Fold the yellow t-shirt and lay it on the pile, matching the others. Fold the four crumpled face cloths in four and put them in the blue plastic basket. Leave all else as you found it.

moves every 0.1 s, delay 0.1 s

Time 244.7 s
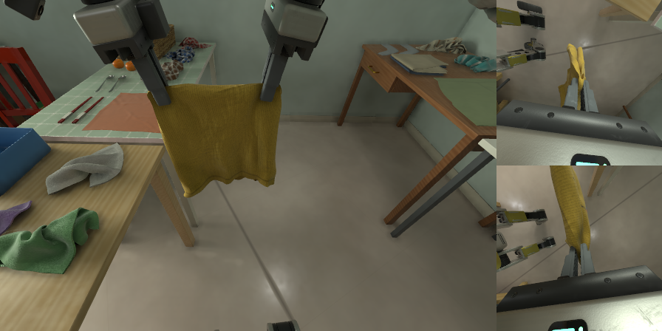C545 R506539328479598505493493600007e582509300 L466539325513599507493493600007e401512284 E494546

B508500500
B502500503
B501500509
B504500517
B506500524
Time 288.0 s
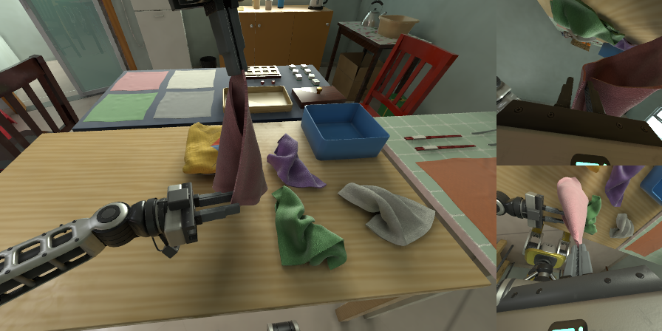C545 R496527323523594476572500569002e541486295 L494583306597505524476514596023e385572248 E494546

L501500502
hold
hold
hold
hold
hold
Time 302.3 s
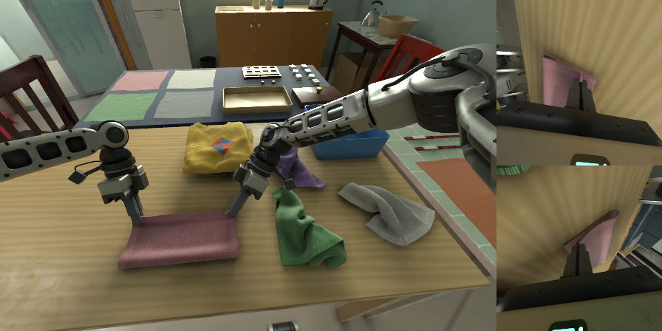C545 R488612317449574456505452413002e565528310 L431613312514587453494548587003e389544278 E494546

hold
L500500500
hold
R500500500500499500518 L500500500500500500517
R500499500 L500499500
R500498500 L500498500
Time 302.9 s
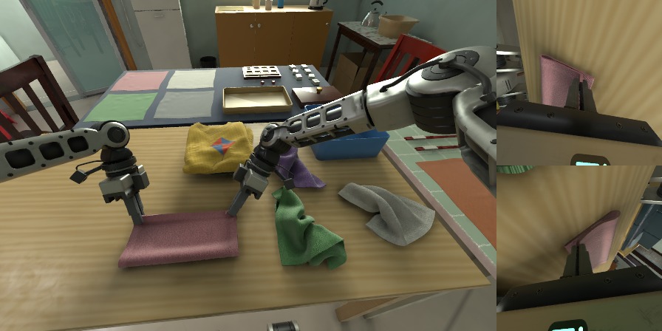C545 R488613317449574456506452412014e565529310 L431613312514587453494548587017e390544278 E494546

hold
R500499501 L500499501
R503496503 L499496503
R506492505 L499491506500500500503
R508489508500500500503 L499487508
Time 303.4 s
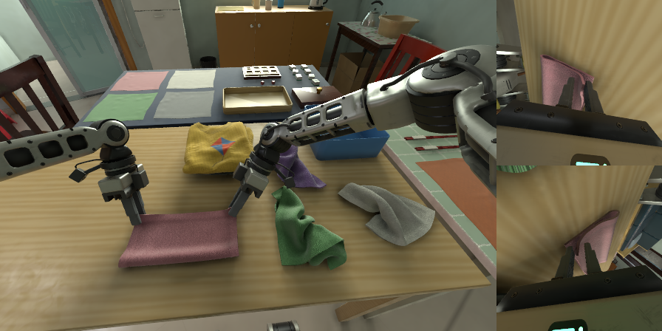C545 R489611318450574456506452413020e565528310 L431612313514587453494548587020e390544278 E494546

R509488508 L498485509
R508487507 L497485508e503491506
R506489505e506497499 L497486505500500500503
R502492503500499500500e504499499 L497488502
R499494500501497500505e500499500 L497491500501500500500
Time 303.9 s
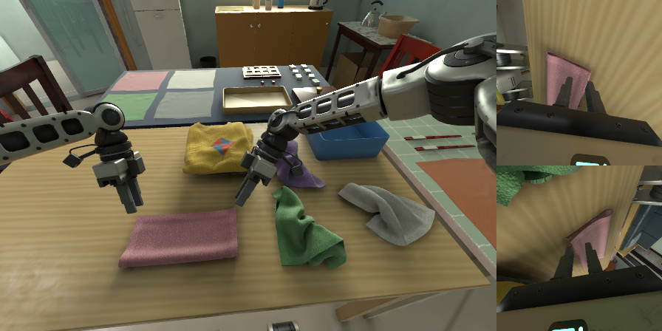C545 R493605321450574456506452413023e569525309 L430605317514587453494548587026e391540280 E494546

R496495498503495500500 L496491500502500499500
R493495497504492500503 L495491499503500499503
R491494497506489500500 L494491498504500499500
R491495496507486500500 L494491498504499498500
R490496495508484500500 L494492498505499498500
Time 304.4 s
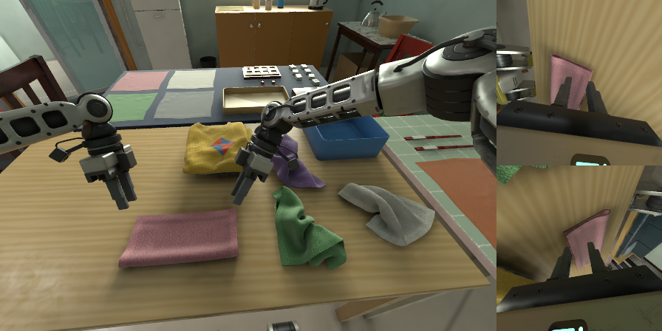C545 R491602320455577455517457411031e566523309 L428600316515589457495544589029e388537277 E494546

R489497495508484500505 L494493497505500498500
R489496495508484500500 L493493497505500498500
R489496495508484500500 L494494498505499498504
R490497495509483500500 L494494498505499498500
R490498495509483501504 L494495498505499498500
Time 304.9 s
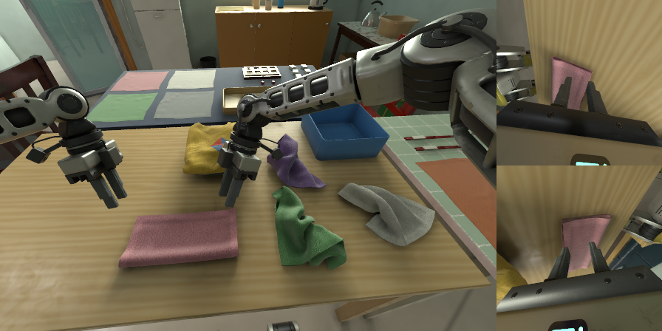C545 R485600318469584455543470415036e556520310 L424596315519592466495536593032e382535270 E494546

R490498495508484501500 L494495498505500498500
R490498495508484500500 L495495498505500498500
R489498495509484500500 L495495498505499498500
R489498495509483500504 L495496497505499498503
R490498495508483500500 L494496497505499498500
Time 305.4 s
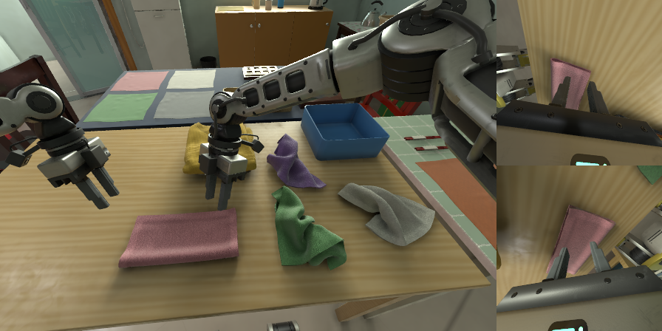C545 R479599315482591462568484429040e548516309 L421593314523594475495527596033e377534263 E494546

R490498495508484500500 L494496498505500498500
R490498495508484500500 L495496498505500498500
R490498495508484501504 L495497498505499498500
R490498495509484501500 L495497497505499498500
R489498495509483500500 L495497497505500498503
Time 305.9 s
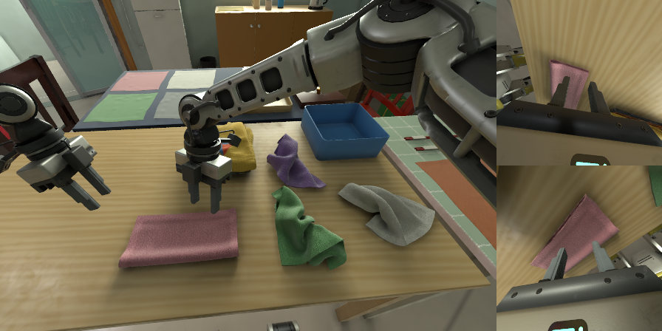C545 R474598313492596473587493452048e539513308 L418591313527595484495518598036e374533256 E494546

R489498495508483500500 L495496498505500498500
R489499495508484500504 L494496498505499498500
R489499495508484500500 L495497497505499498500
R488499494509484501500 L494497497505499498500
R488499494508485501500 L494497498505499498500
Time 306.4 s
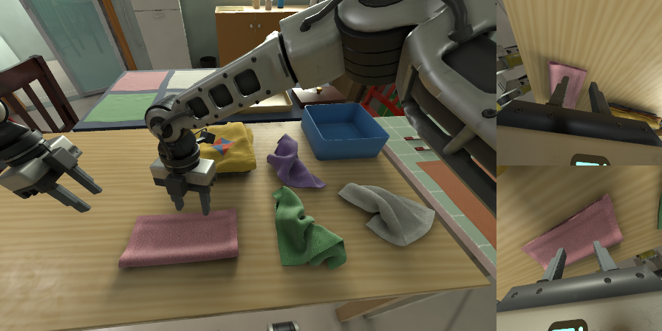C545 R468597310499599487598499481052e531509305 L415589311531595494495508600039e371533248 E494546

R489499495507486500500 L495498497505500498500
R491499496506488500500 L496498498504500498500
R493499496504491500503e496503499 L497499498503499499500
R496500497502495500500e500505501
R499501499501499500500e500503501
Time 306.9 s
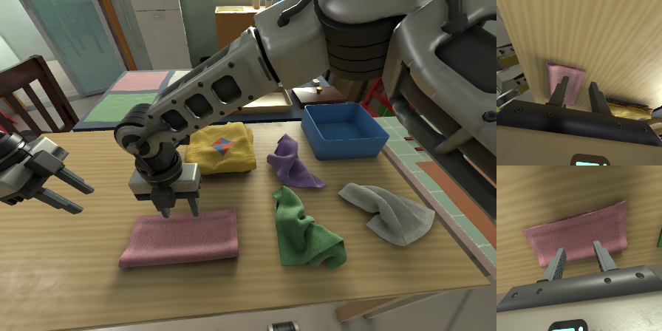C545 R462596307500600499600500505054e526508302 L413588310534594502494500600039e369532242 E494546

R500500500
hold
L500500500
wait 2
R500505498
R499511496e499511503
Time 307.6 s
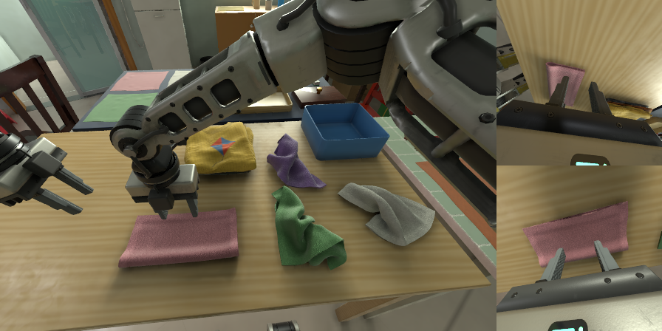C545 R462596307500600500600500506055e525508302 L413588310534594502493500600039e369532241 E494546

R498517494e500519505
R498519493500500500503e499519504
R498520492e496517502
R497520492e496519502
R498519494e499521503
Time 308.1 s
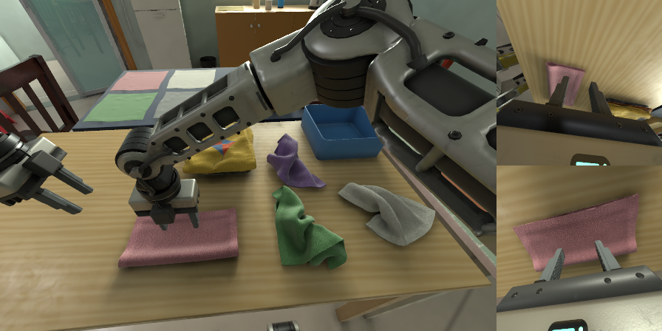C545 R461605304500600500600500506058e524516304 L413587310534594502493500600039e369532241 E494546

R499516496
R499512498
R499509499e500511501
R500508500e503512502
R501507501e503511502
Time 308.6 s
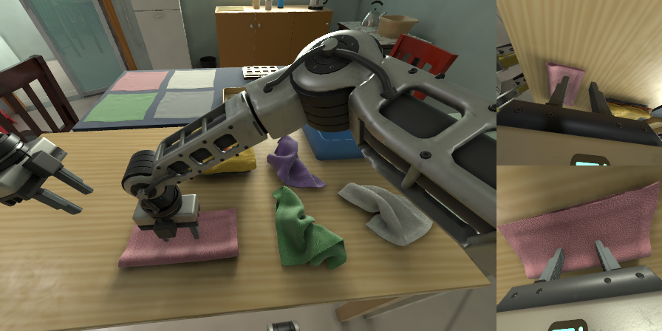C545 R460613302500600500600500506058e524525305 L413588310534594502493500600039e369532241 E494546

R500506500
R500505499
R500504499500500500497
R500503499
R500503499
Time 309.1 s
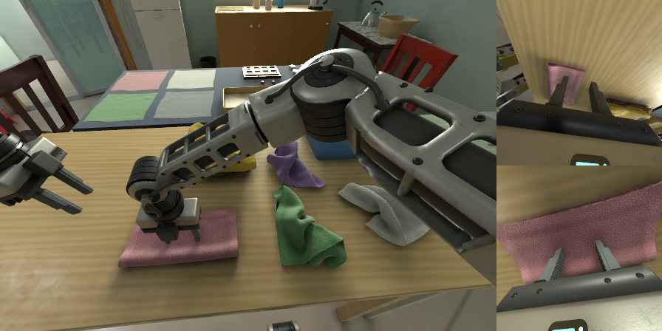C545 R460616302500600500600500506057e524528305 L413587310534594502493500600039e369532241 E494546

hold
hold
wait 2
R500502500500500500494
hold
hold
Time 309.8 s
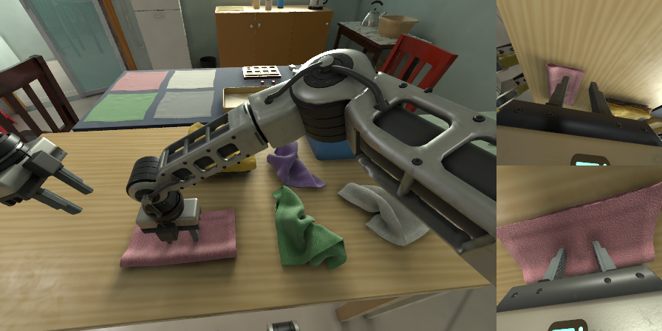C545 R460616302500600500600500506050e524528305 L413587310534594502493500600039e369532241 E494546

hold
R501502500500500500493
hold
hold
hold
R500503500500499500493
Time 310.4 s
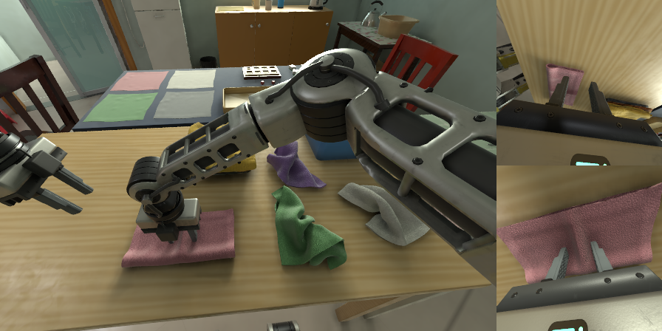C545 R460616302500600500600500506043e524528305 L413587310534594502493500600039e369532241 E494546

hold
hold
hold
R501502500499500500493
hold
hold
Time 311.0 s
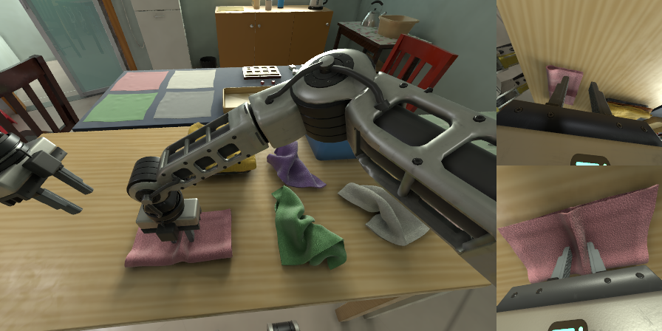C545 R460616302500600500600500506030e524528305 L413587310534594502493500600039e369532241 E494546

hold
R500502500500500499494
hold
hold
hold
R501503500500500500492
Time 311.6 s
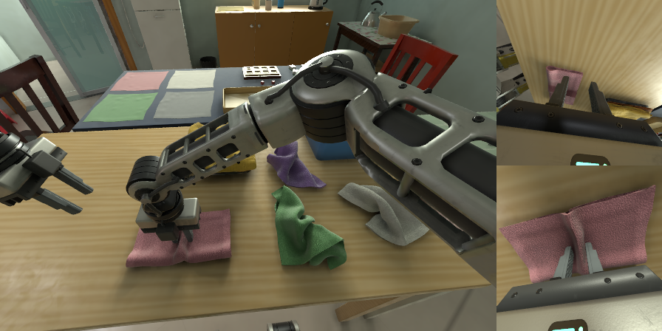C545 R460616302500600500600500507024e524528305 L413587310534594502493500600039e369532241 E494546

hold
hold
hold
R501503500500500500493
hold
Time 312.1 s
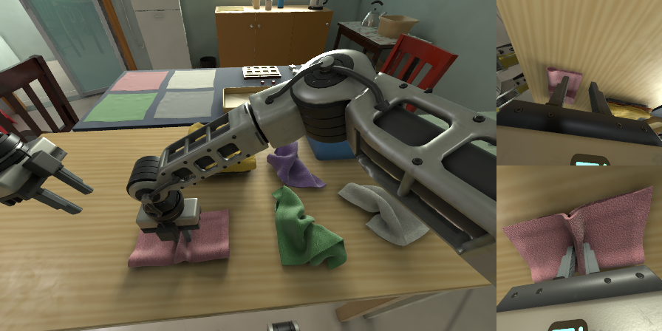C545 R460616302500600500600500507013e524528305 L413587310534594502493500600039e369532241 E494546

hold
hold
R501503500500500499494
R501503500500500499494
R501503500500500500495
R501503500500500500495
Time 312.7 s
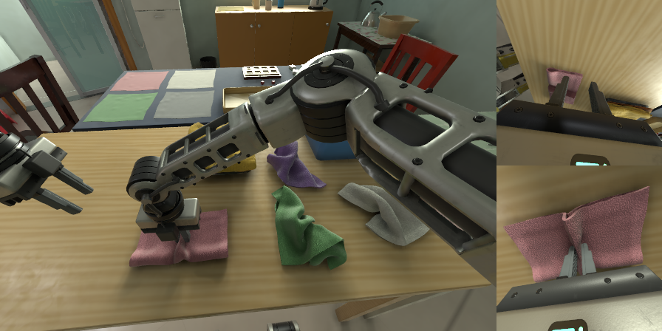C545 R460616302500600500600500506010e524528305 L413587310534594502493500600039e369532241 E494546

R501503500500500499495
hold
hold
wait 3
R501498500
R501492500
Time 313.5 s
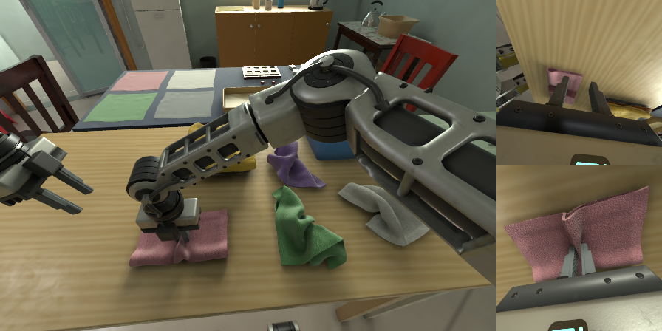C545 R460616302500600500600500506009e524528305 L413587310534594502493500600039e369532241 E494546

R501486500
R501482500
R500479500
R500478501
R501478501
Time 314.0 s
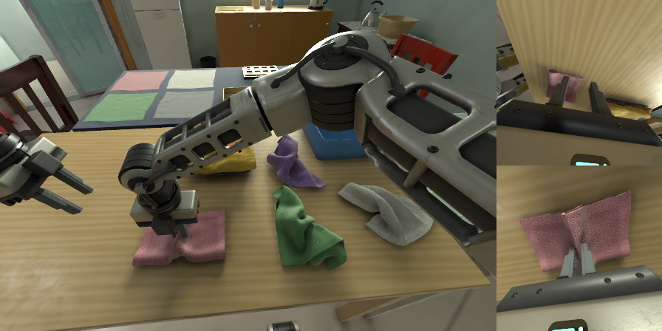C545 R460608302500600500600500506009e526523305 L413587310534594502493500600039e369532241 E494546

R501479500
R502480501500499500500
R503481502
R504480503500498500500
R505480504500497500500
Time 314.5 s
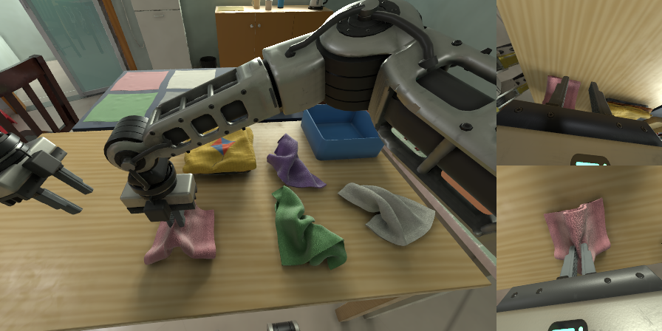C545 R461597302500600500600500507009e529517306 L413587310534594502493500600039e369532241 E494546

R507480505500496500500
R508480505500496500500
R508480506500496500500
R508481506500495499500
R508482507500495499500
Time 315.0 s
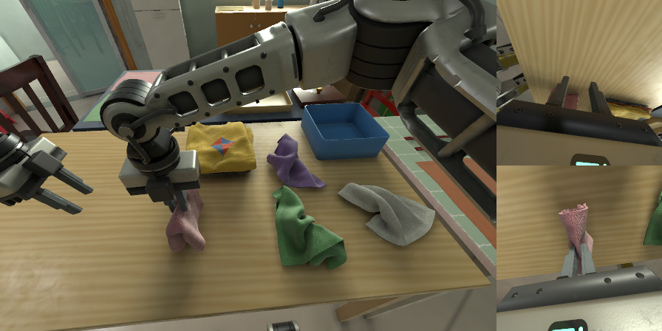C545 R465585305499600500599500513009e535511306 L413587310534594502493500600039e369532241 E494546

R508484506500495500500
R508486506500495500500
R507487505500495500500
R506490504500496500500
R504493503500497500500
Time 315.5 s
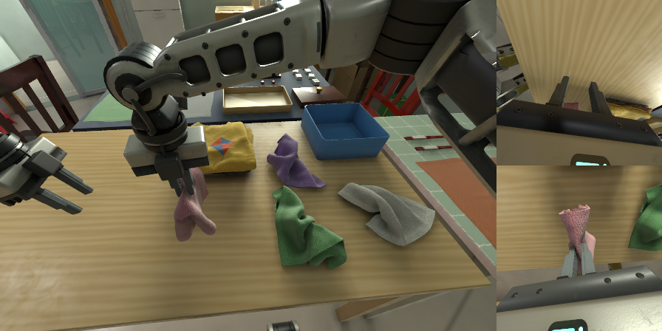C545 R469577308500600500598500521009e540507306 L413587310534594502493500600039e369532241 E494546

R502497501
hold
R500500500
hold
hold
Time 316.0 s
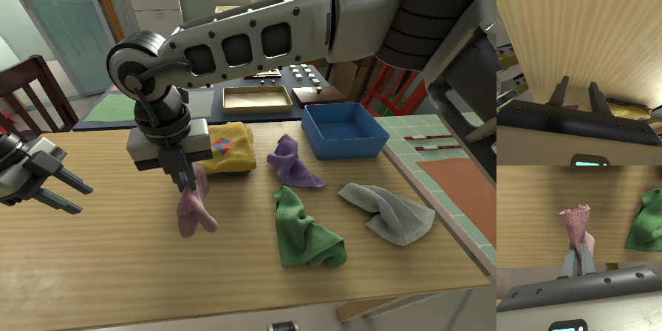C545 R470575309500600500597500523009e541506306 L413587310534594502493500600039e369532241 E494546

hold
hold
hold
hold
hold
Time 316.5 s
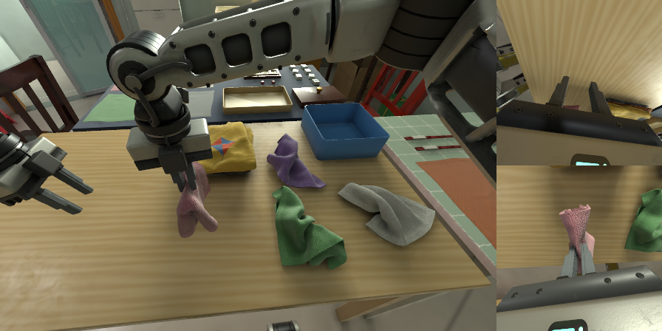C545 R470575309500600500597500523009e541506306 L413587310534594502493500600039e369532241 E494546

hold
hold
hold
hold
hold
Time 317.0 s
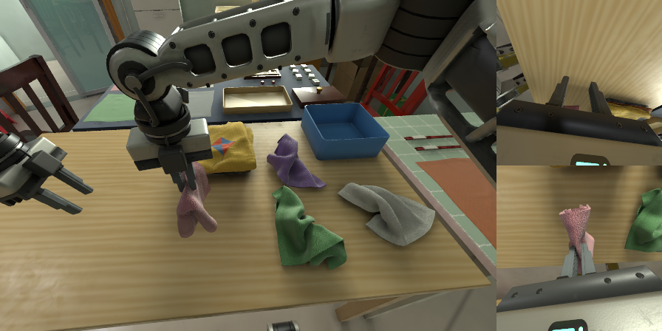C545 R470575309500600500597500523009e541506306 L413587310534594502493500600039e369532241 E494546

hold
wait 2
R506498503500497500500
R512495507501495500500
R517493510501493500500
R519493511501492500500
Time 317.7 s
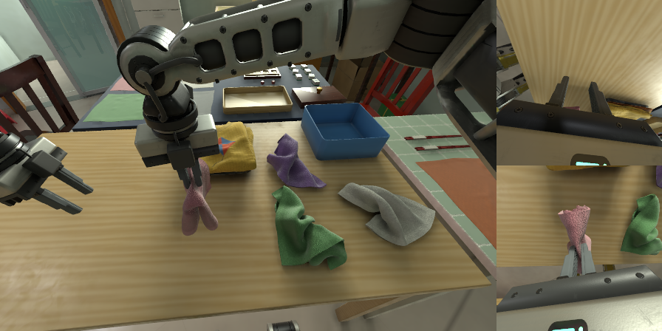C545 R474574311500600501596500527009e544506306 L413587310534594502493500600039e369532241 E494546

R522492513502491500500
R525491516502490499500
R528491517502489499500
R529490518502488499500
R531490520503487499500
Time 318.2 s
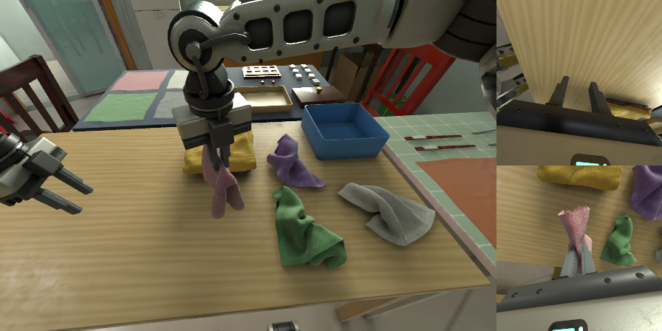C545 R487569319500600504590498544009e557504306 L413587310534594502493500600039e369532241 E494546

R532490521503487499500
R533490522503487499500
R534490523503487499500
R535490524504487499500
R534491524504487499500e527499491
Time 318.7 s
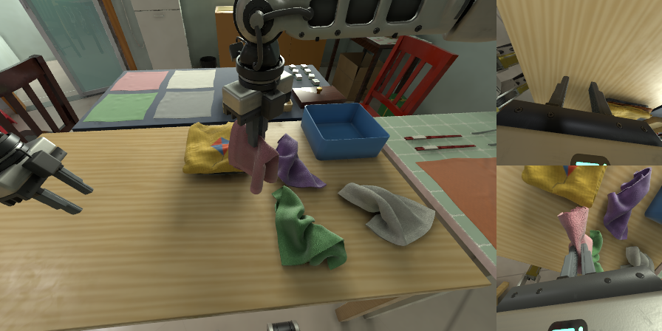C545 R505564330500600510577494563009e573504304 L413587310534594502493500600039e369532241 E494546

R534492524504487498500e523499491
R533493524503487498500
R532494524503488499500
R532495524504489499500
R530496524504489498500
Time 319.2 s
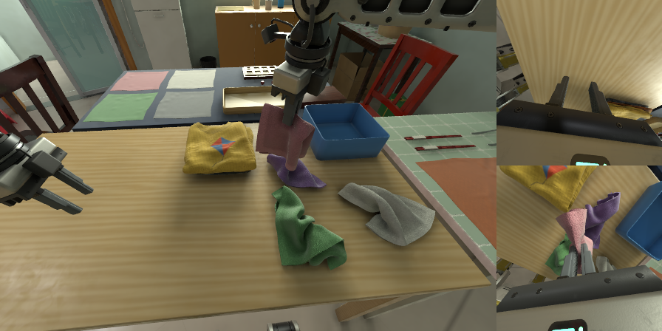C545 R524560343499599516561488578009e586506299 L413588310534594502493500600039e369532241 E494546

R527498523504490498500
R526499523505490498500
R526500524505490497500
R526501525505490497500
R526501526506489497500
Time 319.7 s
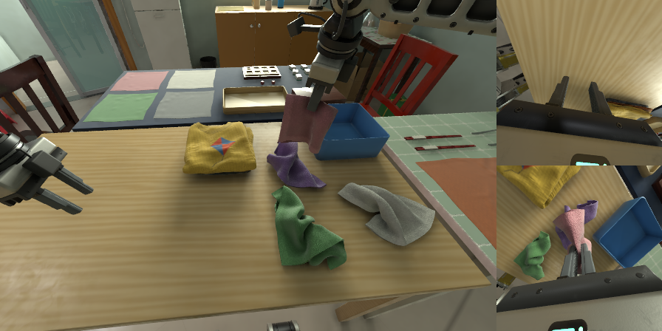C545 R539559356499597524545479587008e593509295 L413588310534594502493500600039e369532241 E494546

R527501527506489497500
R528501528506489496500
R527502529507488496500e504503498
R526502529508488496500
R526501529508488496500
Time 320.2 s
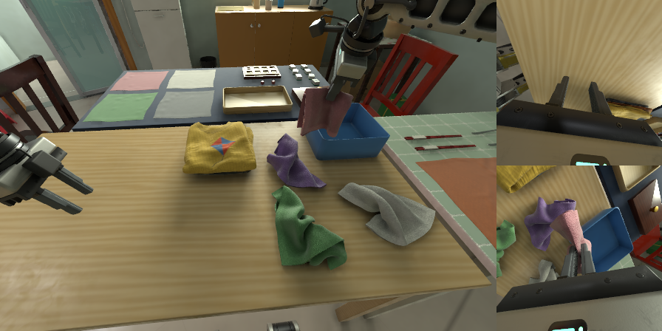C545 R554560371499594534525467591008e597511294 L413587310534594502493500600039e369532241 E494546

R526502529508489495500
R524502529508490496500
R522503528508490496500
R521503527508491496500
R519503525507492497500
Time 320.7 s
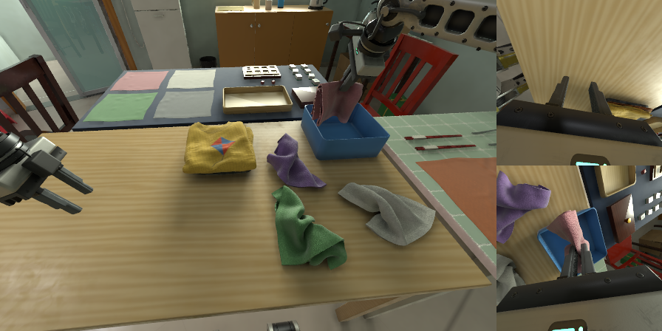C545 R568561386498589546505454588008e597515294 L413587310534594502493500600039e369532241 E494546

R517503523507493498500
R515504521507495498500
R513504520507496498500
R510504518507497499500
R508506515507499500500
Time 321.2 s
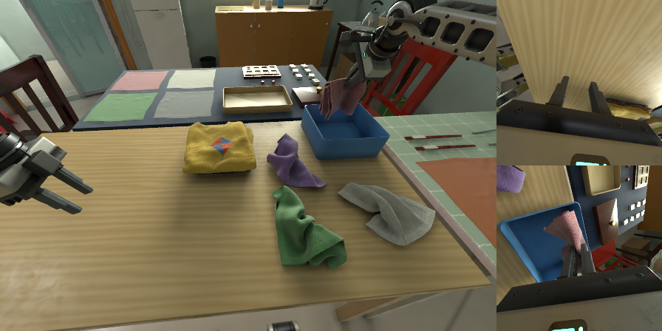C545 R576563398496582556495443582008e595520297 L413587310534594502493500600039e369532241 E494546

R507508513507500500500
R506512512507500500500
R505514511507499500500
R505516510507500500500
R505516510506500501500
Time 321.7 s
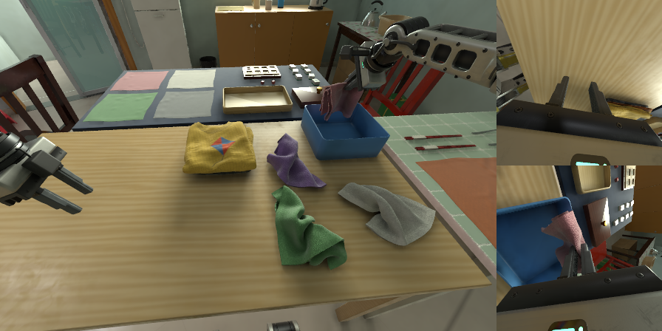C545 R580569405496575566494434575008e595524298 L413587310534594502493500600039e369532241 E494546

R503516509506500501500
R501515509506500500500
R500515508505500500500
R500515508505500501500
R500515508505500501500
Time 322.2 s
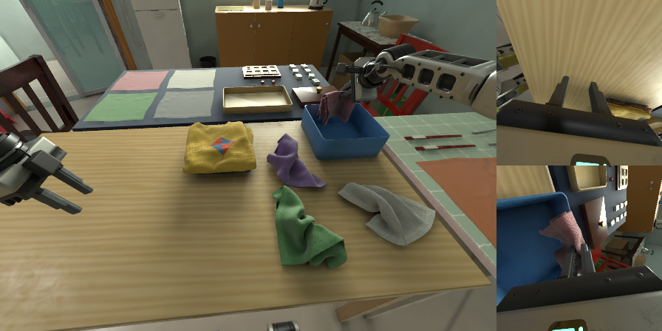C545 R581578409495569572495427569008e594530299 L413587310534594502493500600039e369532241 E494546

R499514508504500500500
R499514508504500500500
R500512507504500500500
R500510505
R500507503502500500500
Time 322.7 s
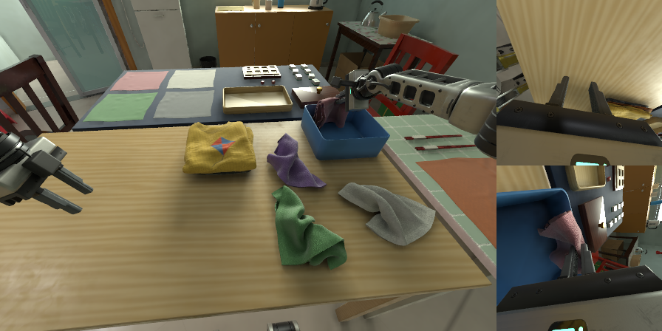C545 R581585413495564577496423564008e590536300 L413587310534594502493500600039e369532241 E494546

R500503502
hold
hold
hold
hold
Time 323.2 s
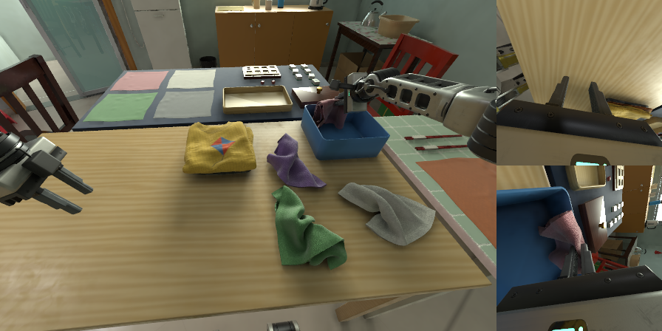C545 R581587414495563577496422563008e589538301 L413587310534594502493500600039e369532241 E494546

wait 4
R500502499
R501504499500500500500
R501506498499500500500
R501506497498500500500
R501507495498500500500
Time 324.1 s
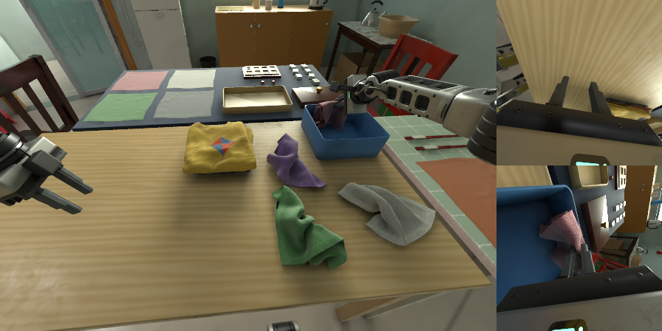C545 R581589413495564576496423564008e589538301 L413587310534594502493500600039e369532241 E494546

R502506494497500500500
R501506494496500500500
R501504493496500499500
R501504491495500499500
R502503489494500500500
